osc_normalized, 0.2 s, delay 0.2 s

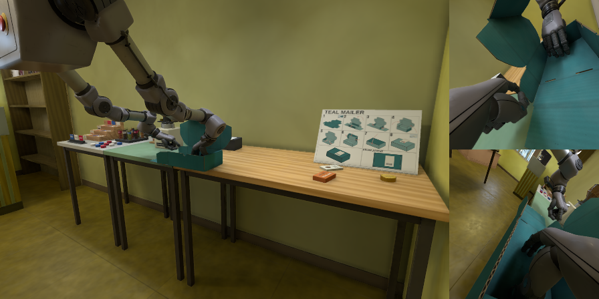R 568 -45 797, 4 -1 -100, 4 100 -1, 68, tips 15 6 125, 24 88 125, 5 88 125, -14 88 122, -37 89 109. L 630 239 803, 15 -18 -97, -64 73 -23, 0, tips 32 -78 95, 26 -110 121, 5 -40 64, -11 -37 58, -27 -36 55. Base. Camera -256 -817 1110, 78 59 -21, 60 -80 -2

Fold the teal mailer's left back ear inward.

[0.000, 0.000, 0.000, 0.000, 0.000, 0.000, -0.39, -0.009, 0.031, -0.001, -0.001, -0.047, -0.001, 0.000, -0.008, 0.002, 0.000, 0.000, 0.000, 0.000, 0.000, 0.000, -0.137, -0.132, -0.011, -0.028, -0.032, 0.017, 1.00, 0.000, 0.000, 0.000, 0.000, 0.000, 0.000, 0.000, 0.000, 0.000, 0.000, 0.000, 0.000, 0.000, 0.000, 0.000, 0.000, 0.000, 0.000]
